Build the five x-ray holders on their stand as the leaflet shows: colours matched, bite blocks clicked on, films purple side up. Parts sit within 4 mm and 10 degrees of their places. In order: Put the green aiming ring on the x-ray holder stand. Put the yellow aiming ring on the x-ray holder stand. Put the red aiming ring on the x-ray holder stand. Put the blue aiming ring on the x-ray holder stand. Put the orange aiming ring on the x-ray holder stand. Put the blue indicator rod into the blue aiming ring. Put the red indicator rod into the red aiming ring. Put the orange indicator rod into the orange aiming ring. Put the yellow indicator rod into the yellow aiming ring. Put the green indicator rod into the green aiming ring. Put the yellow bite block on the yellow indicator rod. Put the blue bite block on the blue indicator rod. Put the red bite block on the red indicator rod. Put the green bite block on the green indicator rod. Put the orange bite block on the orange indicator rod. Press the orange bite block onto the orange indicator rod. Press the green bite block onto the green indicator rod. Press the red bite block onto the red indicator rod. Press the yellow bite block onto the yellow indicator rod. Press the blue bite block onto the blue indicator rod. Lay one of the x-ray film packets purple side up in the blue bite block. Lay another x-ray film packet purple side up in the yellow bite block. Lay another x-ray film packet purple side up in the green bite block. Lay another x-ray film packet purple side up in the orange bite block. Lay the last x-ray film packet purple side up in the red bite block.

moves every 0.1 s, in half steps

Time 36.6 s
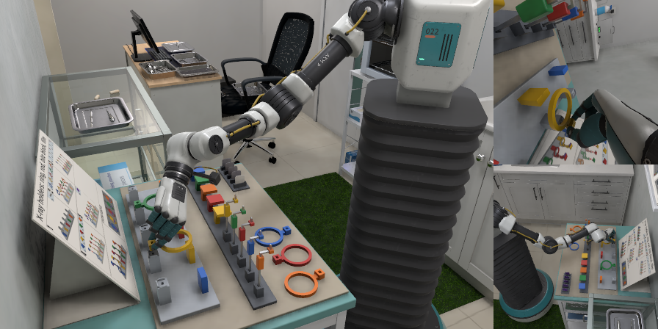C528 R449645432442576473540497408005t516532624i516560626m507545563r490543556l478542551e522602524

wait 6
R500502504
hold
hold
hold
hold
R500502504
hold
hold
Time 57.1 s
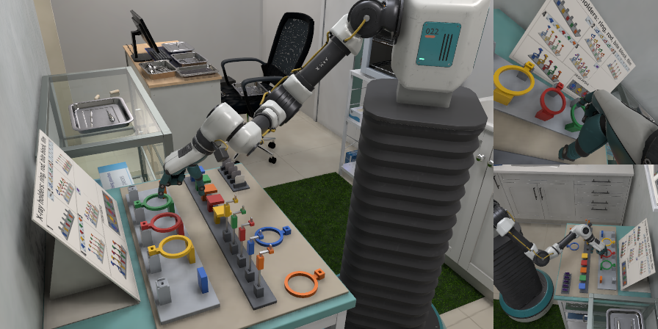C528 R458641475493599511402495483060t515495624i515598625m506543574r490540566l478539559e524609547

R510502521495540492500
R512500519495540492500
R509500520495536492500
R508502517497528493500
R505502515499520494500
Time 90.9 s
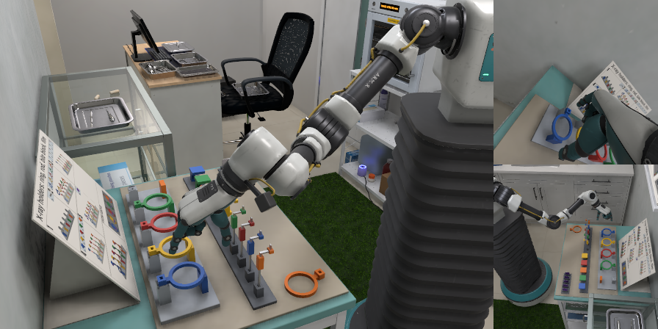C528 R478627407491599512403494475061t515495624i515598626m506543574r490540566l478539559e547601480

R516484505495540490500
R517484506495538490500
R515486507496532491500
R511490505497524493500
R508492505499514497500
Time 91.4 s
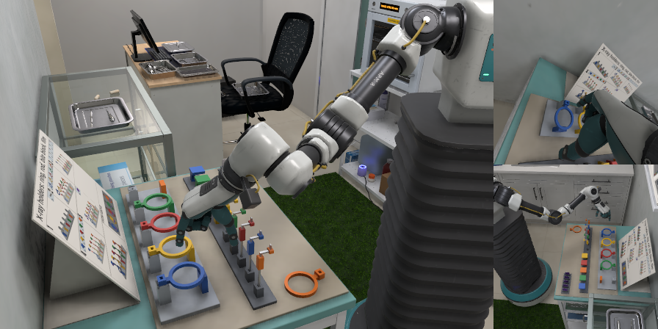C528 R481625407501600509400501501061t515495624i515598626m506543574r490540566l478539559e549598471

hold
R503496507500502500500
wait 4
R503498507
hold
hold
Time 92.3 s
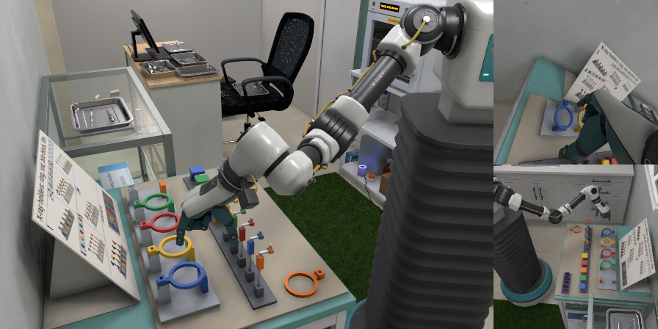C528 R481625407502600510400501502061t515495624i515598626m506543574r490540566l478539559e550598470

B496502500
B486509500
R505496510 B473518500
B464524499
R512486526 B462525499
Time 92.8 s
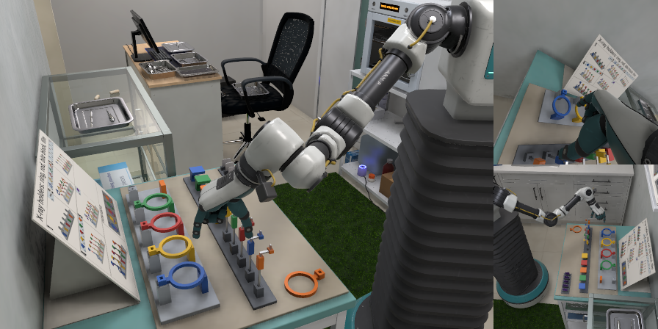C528 R488626414502599511400502502061t515495624i515598626m506543574r490540566l478539559e556599481

R505490527 B468522498
B481514499
hold
hold
hold
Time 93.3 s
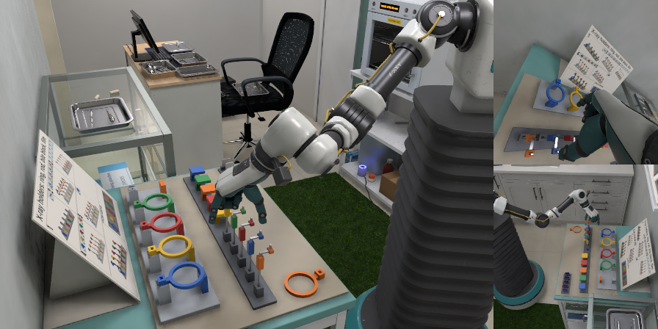C528 R495625425502600510400502503061t515495624i515598626m506543574r490540566l478539559e563598488

hold
hold
hold
hold
hold
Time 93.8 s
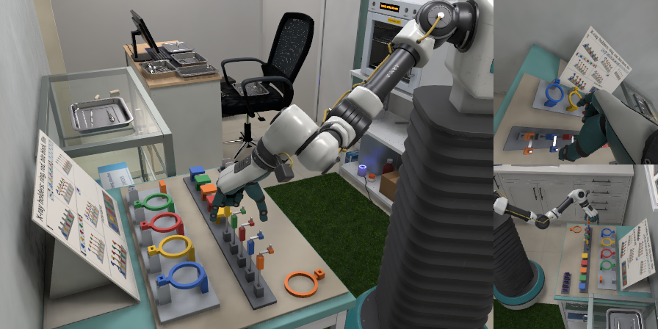C528 R496624425501600510400501502061t515495624i515598626m506543574r490540566l478539559e563599490

hold
hold
hold
R488498504
R473496495
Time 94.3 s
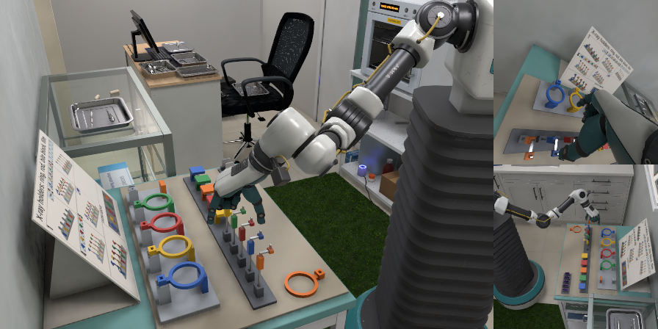C528 R493625424502599510400501502061t515495624i515598626m506543574r490540566l478539559e563598489

R461492480
R467488470
R506486480
R554488496
R587494515
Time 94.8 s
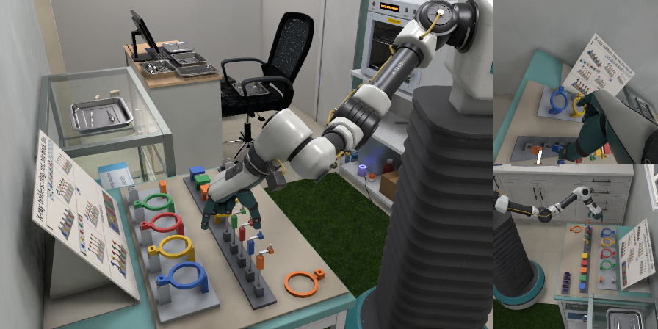C528 R494623418502599510400502502061t515495624i515598626m506543574r490540566l478539559e565593480

R602498522
R611506523
R612520521498502499500
R609534519
R603548520
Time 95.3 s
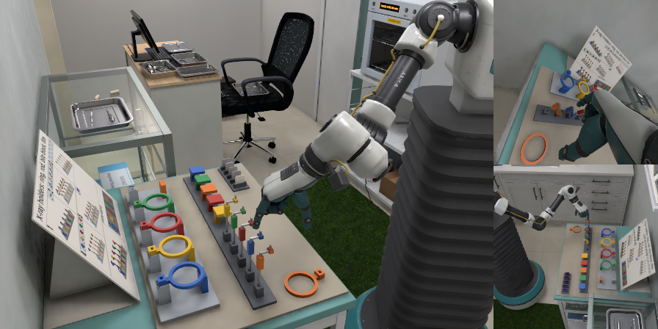C528 R520627422501600509400501502061t515495624i515598626m506543574r490540566l478539559e573608489

R594564519
R578580516498500499500
R557594510
R532600506
R513590501
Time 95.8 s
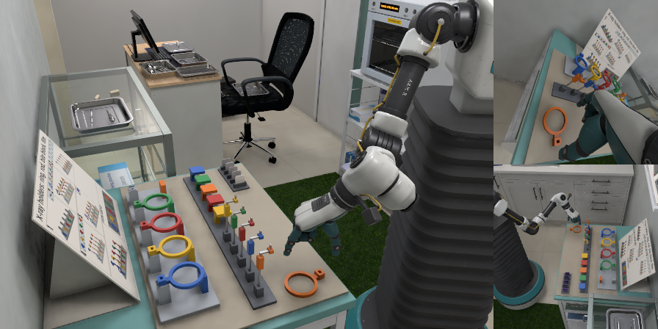C528 R535648423501600508400501502061t515495624i515598626m506543574r490540566l478539559e586619496

R502570501
R501542503
R500518504
hold
hold
hold
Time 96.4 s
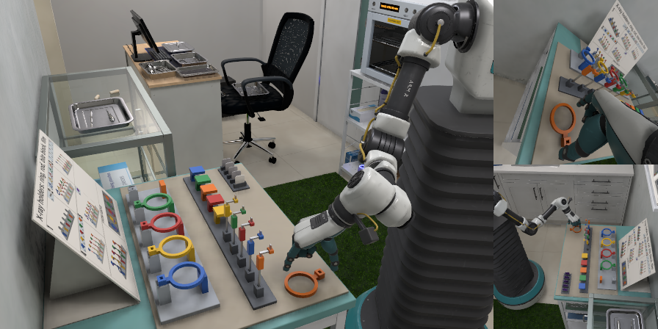C528 R534656423502600508400502502061t515495624i515598626m506543574r490540566l478539559e589620497

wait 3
R490508501502500501500
R479518496
R477528495503502502500
R482530498
R492532502
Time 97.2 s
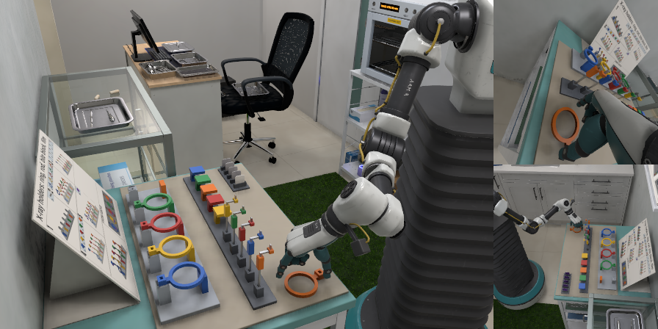C528 R530661421501599511400501503061t515495624i515598626m506543574r490540566l478539559e588619494

R498528503500500500500
R502516504
hold
hold
Rt500507500i500495500
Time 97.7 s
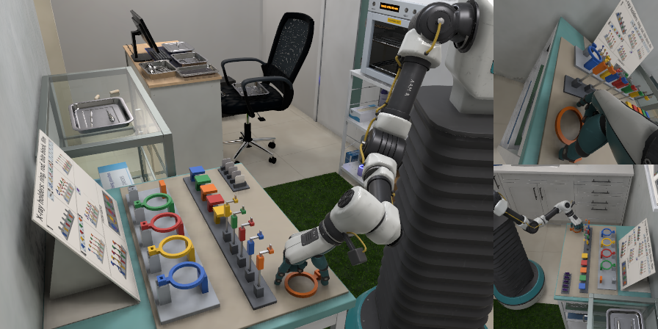C528 R530665421501599511400501503061t515495624i515598626m506543574r490540566l478539559e588619494

Rt500513500i500489500
Rt500512500i500490500
Rt500505500i500490500
Ri500499500
Rt501508500i501495500m500500498r500500498l501500499
Rt501514500i501490500m500500497r500500497l501500497
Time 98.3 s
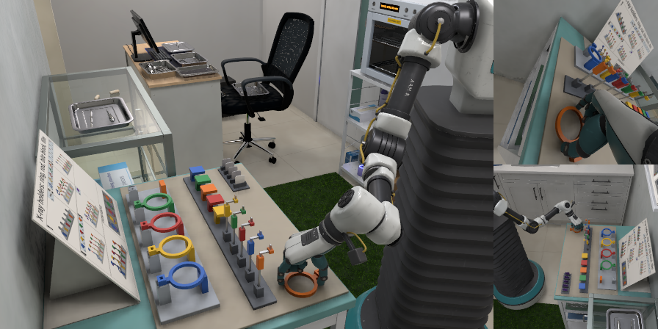C528 R530665421501599511400501503047t515505624i515590626m506543574r490540566l479539559e588619494

Ri501489500m500500497r500500497
R501500506t500515500i500486500m500500497r500500497l501500497
Rm500500497r500500497
Ri501486500m500500497r500500497l500500498
R503498507499494502500m500500497r500500497l500500498
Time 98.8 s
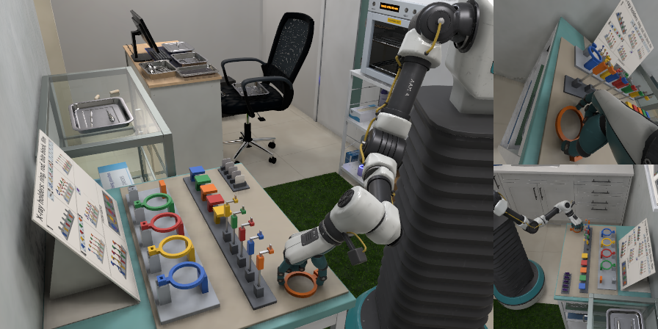C528 R530665421501599511400501502045t515506624i515589625m506543568r490540560l479539554e588619494

R503498507499486502500
R505498508500476500500m500500497r500501497l500501498
R506498506500470500500
R506498506499464502500
R506500506499460502500m500501498r500501499l500501499
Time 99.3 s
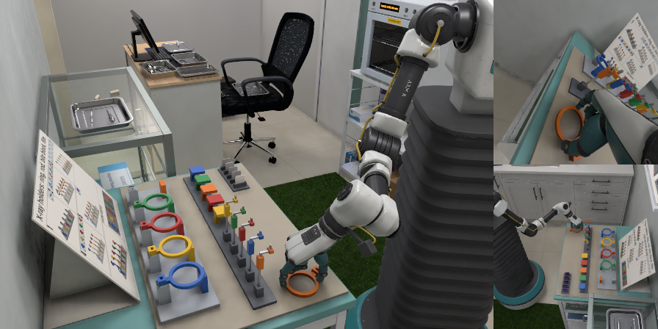C528 R530664421499599510402501482044t515507625i515589625m506543565r490541557l479540552e587621500

R507500507500458500500
R507500507500458500500
R506500509500460500500m500501499r499501499l500501499
R506502509499460502500t499511499i500488500
R508506510500460500500t500511499i501487500r500501500
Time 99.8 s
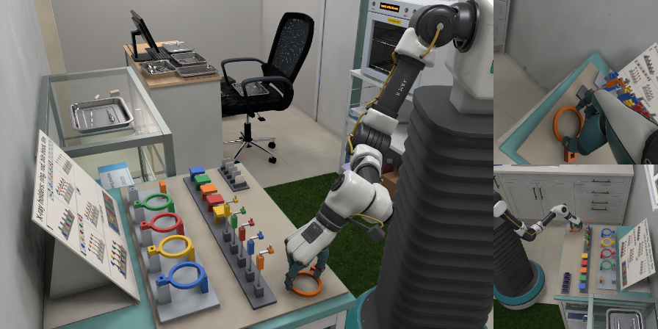C528 R532663421495599509415501447038t517513624i514587626m506545563r490542556l478542551e584622509

R508506510500458500500t499511499i501486500r500501500
R508506510500458500500
R507506511499458502500t496509499i502485499
R504506512499460502500
R504508512499460502500
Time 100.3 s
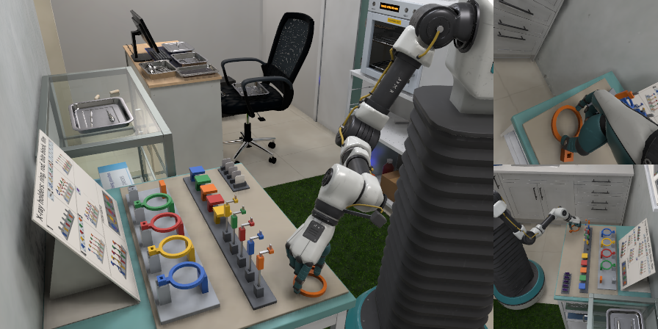C528 R533663422492599507438501421038t519513624i515585625m506545562r490543556l478542550e578620518

R504508512500458500500t493511499
R504506512500458500500
R501506513499458502500
R501506513497458501500
R501506513497458501500
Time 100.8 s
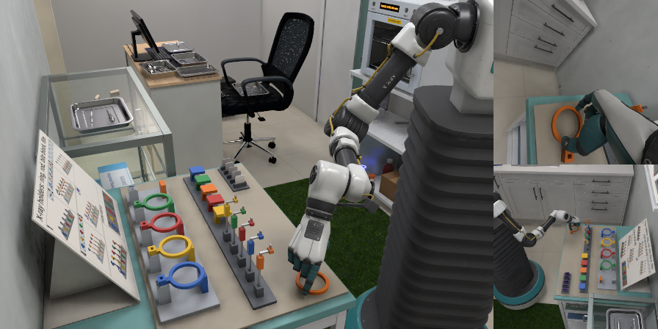C528 R535663422491600504469501405038t518512624i515585625m506545562r490543556l478542550e571616524

R501506513499458502500
R500506512499460502500t493511499i502488500
R500508512499464502500
R498508511497472501500
R498508511497480501500t494509499i501491500
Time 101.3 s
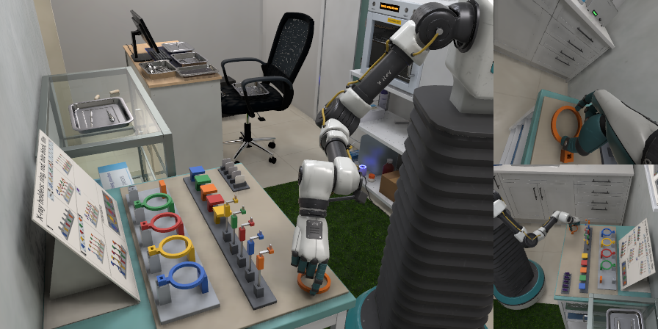C528 R536663423490599502497501400038t519512624i516585626m506545562r490543556l478542550e565612526

R496508510497488501500t497503500i500497500
Rt498499500i500501500
Rt498496500i500504500
Rt498494500i500506500
Rt496482500i500512500m500499505r500500503l500498504
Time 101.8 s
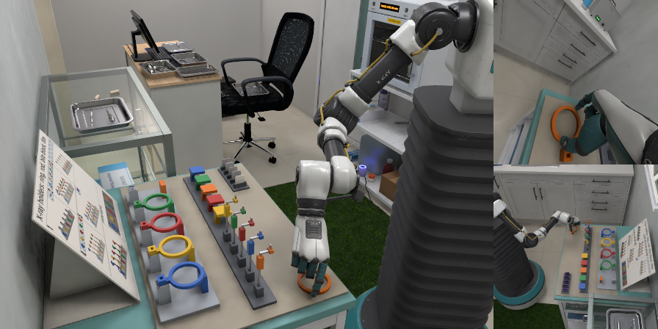C528 R536663422490600501501501400042t521511624i515590626m506545563r490543556l478542551e564611527

Rt494479499i500509499m500498507r500499504l500499503
Rt493479498i500505499m500498508r500498507l501498505
Rt494484497m500500506l501499502
Rt495488497m500501504r500500503l500500502
Rt497493498r500500502l500500502
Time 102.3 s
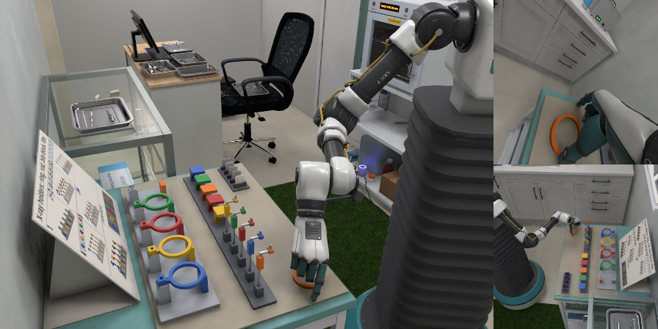C528 R535664423490599501501501400067t512489623i515598625m506544573r490541563l478540556e564611527

Rt499497499m500500502r500500502
Rt501500500
Rt501502500r500499501l500500502
Rt502504501
Rt502505501
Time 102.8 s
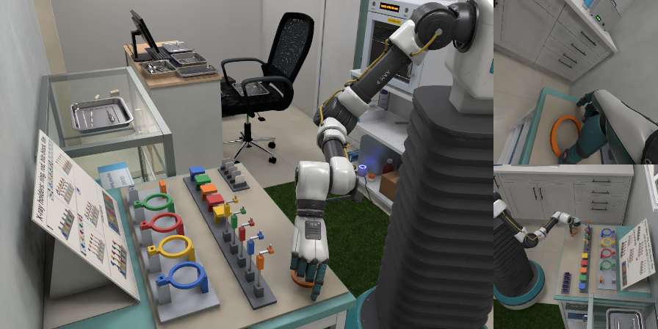C528 R535664423490599501501501400067t512489623i515598625m506543574r490540566l478540559e564611527

R498492506t503506501l501500501
R498476506t503507501
R500462507501506503500t502516501i499486500
R500458512504516509500t501516501
R499464516506528513500t500515501i500487500
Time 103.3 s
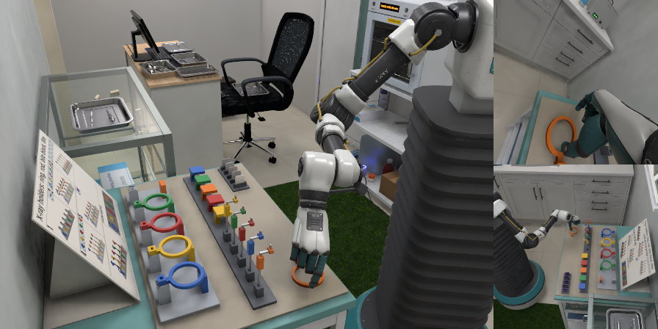C528 R535659423488599502497502400046t515504624i515586625m506543574r490540566l479539560e562609528

R499474516506534516500t500513500i500487500
R499480516507536519500t500511500i500487500
R499482516509536520500t500509500i500490500
R501482517510538518500t500508500
R498482518510538518500t500501500i500497500m500500499
